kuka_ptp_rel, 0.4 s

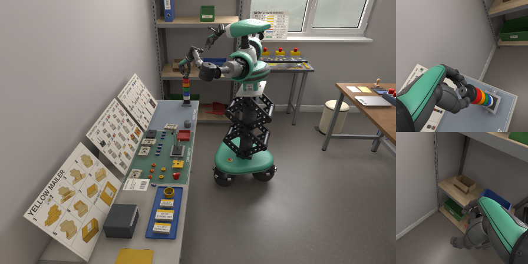R joints 36 108 -12 123 77 -69 92, 480 -400 321, 30 24 -92, 62 -78 0, 43, tips 15 7 124, 15 86 126, 6 44 74, -10 40 66, -21 39 60. L joints 119 67 -95 127 79 -68 44, 465 161 264, -1 0 -100, -94 34 1, 29, tips 14 -25 124, 24 -69 125, 6 -69 125, -10 -41 61, -22 -40 56. Torso joints 219. Base. Camera -273 1862 942, 30 -78 -55, -94 -35 -1

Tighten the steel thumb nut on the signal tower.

R: PTP_REL {A1 0.27, A2 0.16, A3 0.01, A4 0.07, A5 0.22, A6 -0.08, A7 -0.05}
R: GRIP(42.2)
L: PTP_REL {A1 3.55, A2 -16.74, A3 -3.27, A4 -4.02, A5 -3.56, A6 -28.20, A7 52.17}
L: GRIP(27.8)
L: SET_thumb({thumb_x 0.4, thumb_y -2.6, thumb_z 0.0})
L: SET_index({index_x 0.0, index_y 2.5, index_z 0.0})
L: SET_middle({middle_x 0.0, middle_y 2.1, middle_z 0.0})
L: SET_ring({ring_x 0.1, ring_y -0.1, ring_z 3.9})
L: SET_little({little_x -0.2, little_y 0.2, little_z 3.0})
SET_torso({t1 -1.0})
